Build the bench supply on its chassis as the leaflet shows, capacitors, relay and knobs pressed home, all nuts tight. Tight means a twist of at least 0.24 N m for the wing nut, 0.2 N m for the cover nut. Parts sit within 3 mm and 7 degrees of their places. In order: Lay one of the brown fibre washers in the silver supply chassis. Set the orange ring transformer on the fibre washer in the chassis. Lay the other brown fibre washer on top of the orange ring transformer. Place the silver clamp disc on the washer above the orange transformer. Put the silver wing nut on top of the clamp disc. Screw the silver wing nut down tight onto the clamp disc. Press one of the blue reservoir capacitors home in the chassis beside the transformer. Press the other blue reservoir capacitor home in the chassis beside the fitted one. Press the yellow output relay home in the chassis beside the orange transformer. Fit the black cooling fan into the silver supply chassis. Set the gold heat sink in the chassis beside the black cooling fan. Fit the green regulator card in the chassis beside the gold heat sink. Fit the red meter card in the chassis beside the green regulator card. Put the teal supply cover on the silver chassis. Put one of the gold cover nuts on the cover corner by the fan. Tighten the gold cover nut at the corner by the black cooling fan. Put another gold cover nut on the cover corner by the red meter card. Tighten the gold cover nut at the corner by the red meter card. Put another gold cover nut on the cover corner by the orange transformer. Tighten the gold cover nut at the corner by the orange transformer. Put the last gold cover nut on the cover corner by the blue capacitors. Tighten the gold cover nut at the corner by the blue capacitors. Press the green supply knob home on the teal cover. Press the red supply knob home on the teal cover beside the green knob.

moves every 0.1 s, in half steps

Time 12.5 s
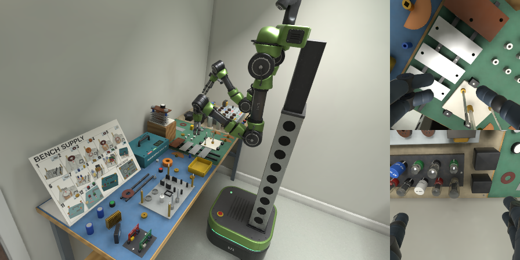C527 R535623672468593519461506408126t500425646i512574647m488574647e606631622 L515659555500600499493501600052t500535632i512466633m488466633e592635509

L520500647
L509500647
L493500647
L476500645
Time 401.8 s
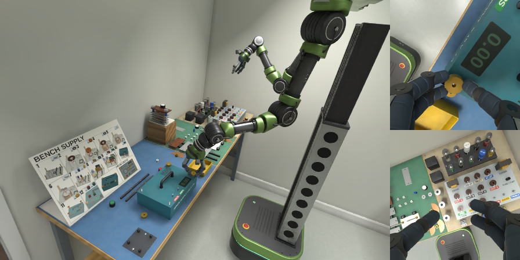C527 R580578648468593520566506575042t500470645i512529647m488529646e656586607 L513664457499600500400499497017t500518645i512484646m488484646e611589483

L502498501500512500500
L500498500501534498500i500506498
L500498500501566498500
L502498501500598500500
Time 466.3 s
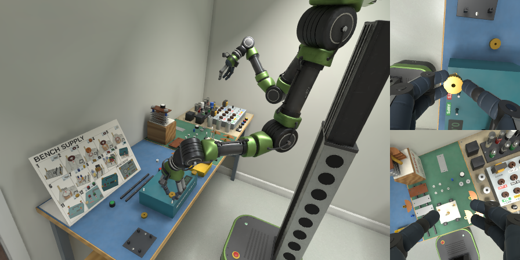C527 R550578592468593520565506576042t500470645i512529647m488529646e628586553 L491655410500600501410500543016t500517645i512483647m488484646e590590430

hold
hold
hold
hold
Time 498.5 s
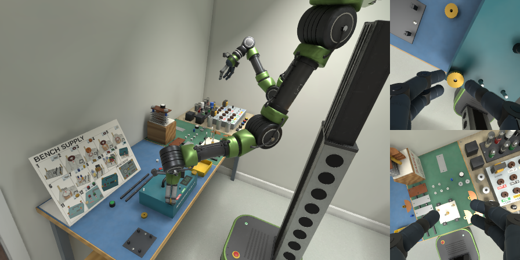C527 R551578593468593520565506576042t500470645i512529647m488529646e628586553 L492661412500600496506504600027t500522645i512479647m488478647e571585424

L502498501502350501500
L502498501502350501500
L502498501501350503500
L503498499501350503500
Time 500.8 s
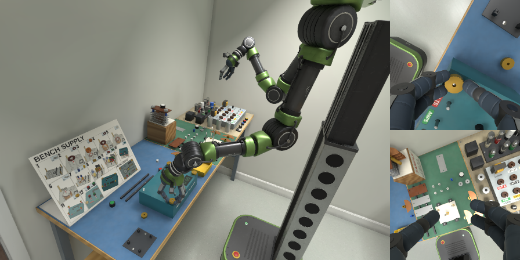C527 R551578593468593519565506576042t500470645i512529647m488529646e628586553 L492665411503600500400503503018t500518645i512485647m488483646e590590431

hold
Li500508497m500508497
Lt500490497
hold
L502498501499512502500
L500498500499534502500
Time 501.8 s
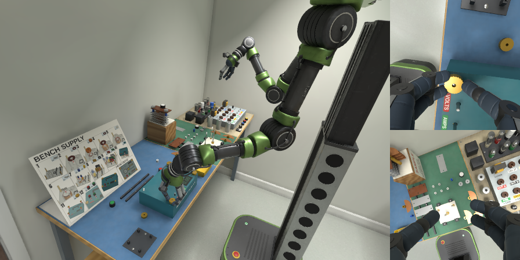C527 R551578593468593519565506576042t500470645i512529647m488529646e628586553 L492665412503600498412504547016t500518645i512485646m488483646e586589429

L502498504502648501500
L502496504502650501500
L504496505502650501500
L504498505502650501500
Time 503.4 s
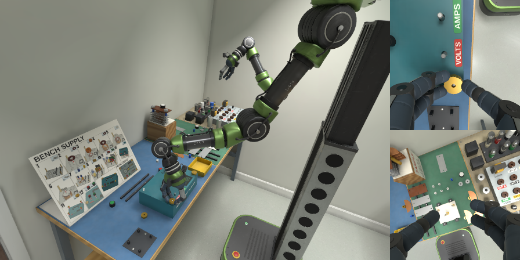C527 R551578593468593520565506576042t500470645i512529647m488529646e628586553 L493665411497600503579504439016t500517645i512485646m488483646e563582430

L500498496497652501500
L499498497497652501500
L499498497496652502500
L498498499498652503500
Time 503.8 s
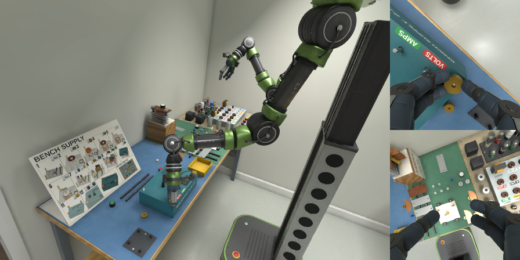C527 R551578593468593520565506576042t500470645i512529647m488529646e628586553 L493665411501600505508505400016t500517645i512485646m488483646e575587432

L498498499498652503500
L498498499498650503500
L499498502497638505500
L499498502499618506500
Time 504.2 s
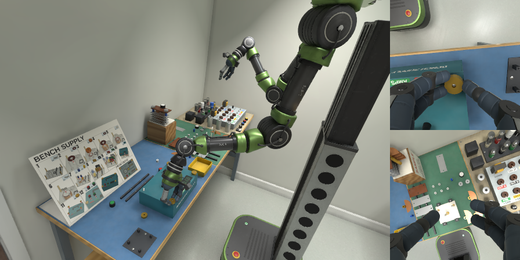C527 R551578593468593520565506576042t500470645i512529647m488529646e628586553 L492665411504600503432505427016t500518645i512485646m488483646e586589432

L500498500499588506500
L500498500499554506500
hold
hold
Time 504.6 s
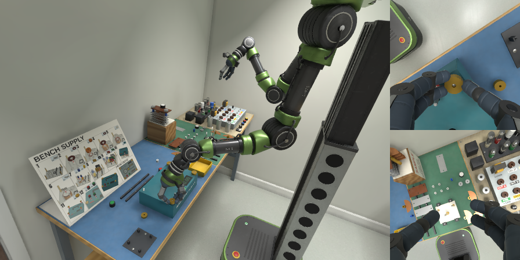C527 R551578593468593519565506576042t500470645i512529647m488529646e628586553 L492665411503600501409503458016t500518645i512485646m488483646e590590432

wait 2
Lt500492497i500506498m500507498
Lt500496499i500503499m500503499
Lt500501500i500499500m500499500
Lt500502500i500498500m500498500
Lt500503500i500497500m500497500
Lt500503500i500497500m500497500
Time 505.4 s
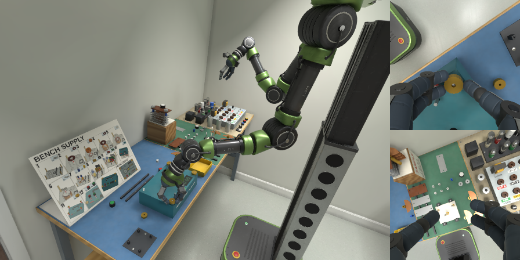C527 R551578593468593519565506576042t500470645i512529647m488529646e628586553 L492665411502600501409502458023t500521645i512482646m488480646e590590432

hold
Li500497500m500499500
Lt500501500i500497500
L502492501m500499500
L502484501500498500500
L502478501500482500500
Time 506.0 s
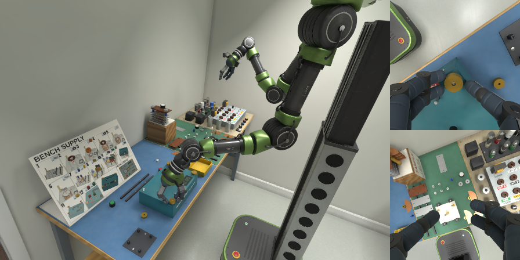C527 R551578593468593519565506576042t500470645i512529647m488529646e628586553 L492664411502600501409502458027t500522645i512478647m488478646e590590432

L503474499500458500500
L504478500500422500500
L503486499500388500500
L503492499500364500500
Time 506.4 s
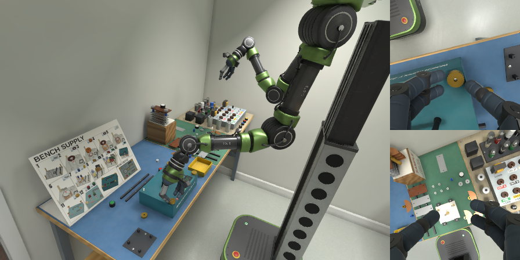C527 R551578593468593519565506576042t500470645i512529647m488529646e628586553 L493661411502600503435503424027t500523645i512478647m488478646e588590433

L502496497499354502500
L501496498499350502500
L502498497497350501500
L503498499498350499500
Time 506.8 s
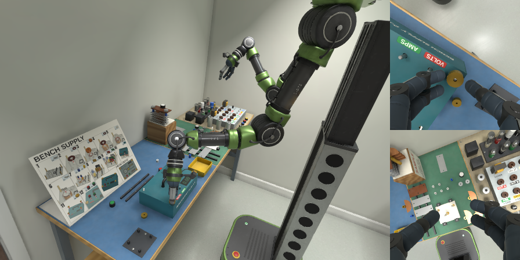C527 R551578593468593519565506576042t500470645i512529647m488529646e628586553 L493661411499600504502504400027t500523645i512478647m488478646e578588433

L503498499499350497500
L503500499502350501500
L501504498503352502500
L498514496504352505500
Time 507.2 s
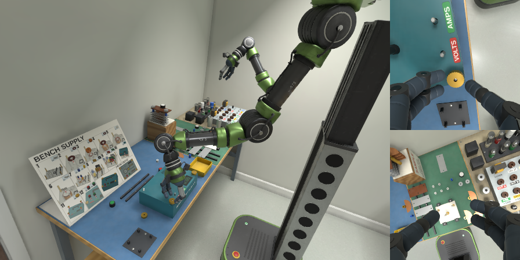C527 R551578593468593519565506576042t500470645i512529647m488529646e628586553 L492662411495600502581505442027t500523645i512478647m488478646e565583430

L490524497504354509500
L492522498504370509500
L496514500503390506500
L496506502503406502500t500499500
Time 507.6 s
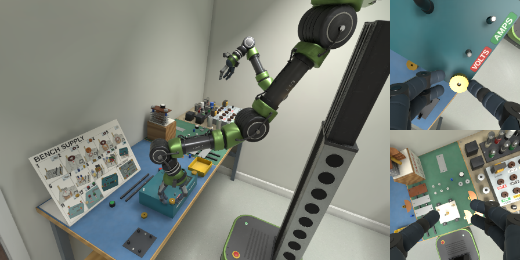C527 R551578593468593520565506576042t500470645i512529647m488529646e628586553 L491665411491600499599510509030t500525646i512478647m488478646e560581426

L497500505504414500500t500498500
L502490505504400498500
L505476507507382495500t500495499
L507470508507364495500t500493498
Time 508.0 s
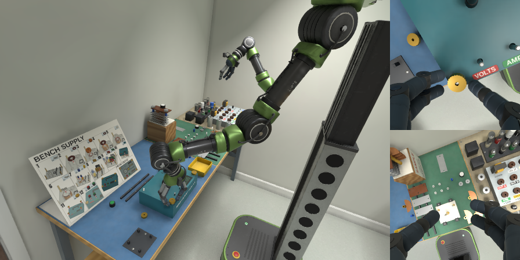C527 R551578592468593520565506576042t500470645i512529647m488529646e628586553 L491663411494600496579507561030t500525646i512478647m488478646e560581424

L506472506507356495500
L508484502507354495500t500499500
L506490501505352498500
L504494500504350500500
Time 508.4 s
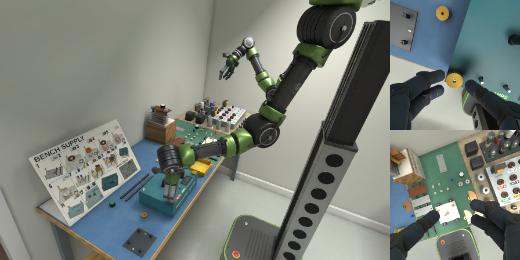C527 R551578593468593519565506576042t500470645i512529647m488529646e628586553 L492661412499600496521504598027t500522645i512478647m488478646e569584423

L504496500502350501500t500501500
L503498499502350501500
L500498500502350501500
L500498500501350503500
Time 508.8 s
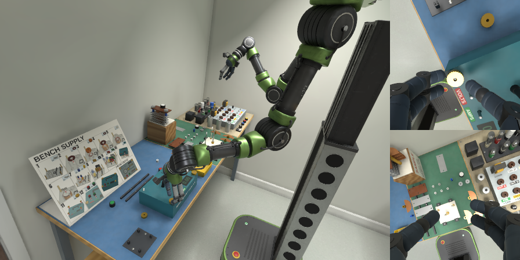C527 R551578593468593520565506576042t500470645i512529647m488529646e628586553 L492661412503600498433504574028t500523645i512478647m488478646e581588427

L500498500501352503500
L500498500500370504500
L500498500500394504500
L500506500500430504500
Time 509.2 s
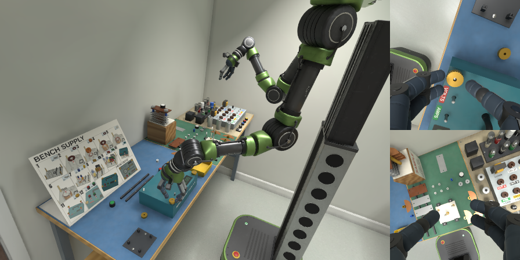C527 R551578593468593520565506576042t500470645i512529647m488529646e628586553 L492661412503600500401503514028t500523645i512478647m488478646e590590431

L500516500501462503500
L500522500
L502520501
L503514499
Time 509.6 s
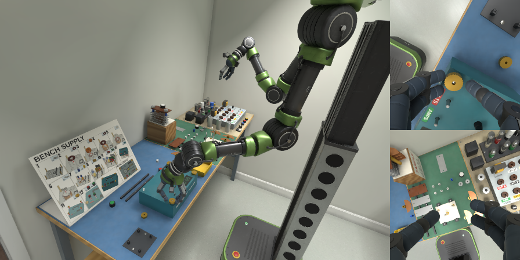C527 R551578593468593519565506576042t500470645i512529647m488529646e628586553 L492664412502600500400502503028t500523645i512478647m488478646e590590431

hold
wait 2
Lt500498500i500502500m500502500
Lt500495500i500505500m500505500
hold
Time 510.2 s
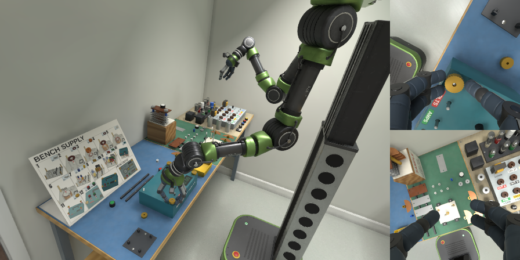C527 R551578593468593519565506576042t500470645i512529647m488529646e628586553 L492665412502600500400502503025t500521645i512480647m488480646e590590431

Lt500495500i500505500m500505500
Lt500498500i500505500m500505500
Lt500501500i500505500m500505500
Lt500498499i500501499m500501499
Lt500493497i500503498m500503498
Lt500488496i500506497m500506497
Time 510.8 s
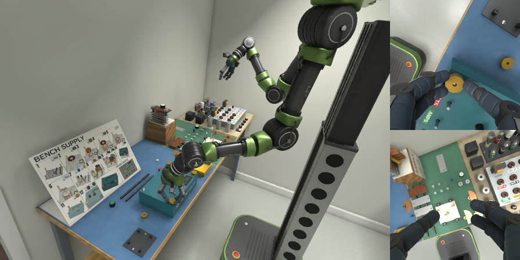C527 R551578593468593519565506576042t500470645i512529647m488529646e628586553 L492665412502600500400502503018t500519645i512484647m488484647e590590431

L500498500t500488496i500507498
Li500507498m500507498
Lt500491497
Li500508497
hold
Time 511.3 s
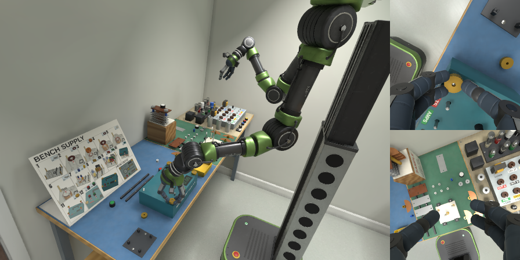C527 R551578593468593520565506576042t500470645i512529647m488529646e628586553 L492665412502600500400502503015t500517645i512485646m488484646e590590431

hold
L502498501500518500500
L502498501500542500500
L502498501500578500500
L501498503500610500500
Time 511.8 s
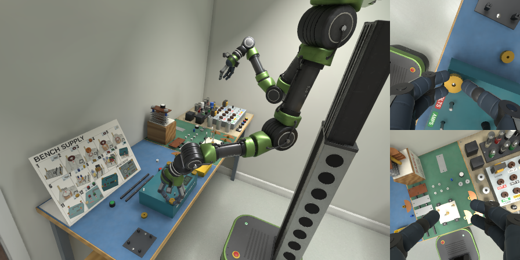C527 R551578593468593519565506576042t500470645i512529647m488529646e628586553 L492665412503600499402503521015t500517645i512485646m488485646e589590431

L502498504500632500500
L502496504502644501500
L503496502502648501500
L503496502502650501500
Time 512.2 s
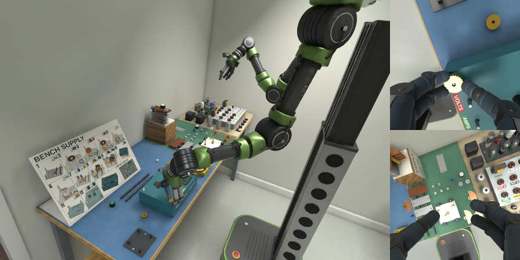C527 R551578593468593520565506576042t500470645i512529647m488529646e628586553 L492665412502600497443504582015t500517645i512485646m488485646e580588427

L503498502503650499500
L505498503503648499500
L506496501503648499500
L506496501503648499500
